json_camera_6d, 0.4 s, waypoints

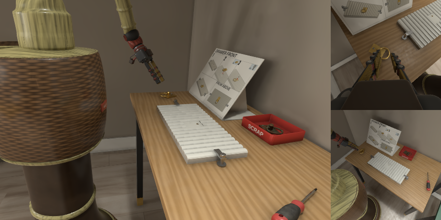R -40 -167 1160, 52 85 6, -31 24 -92, 32. Base. Camera 358, 4 -93 -37
{"arm": {"position": [-0.040, -0.167, 1.160], "rotation": [0.800, -0.458, -0.389, -0.307, 0.245, -0.920], "gripper": 0.032}, "base": [0.000, 0.000, 0.000]}

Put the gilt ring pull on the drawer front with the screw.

{"arm": {"position": [-0.015, -0.152, 1.189], "rotation": [0.741, -0.486, -0.464, -0.339, 0.325, -0.883], "gripper": 0.032}, "base": [0.000, 0.000, 0.000]}
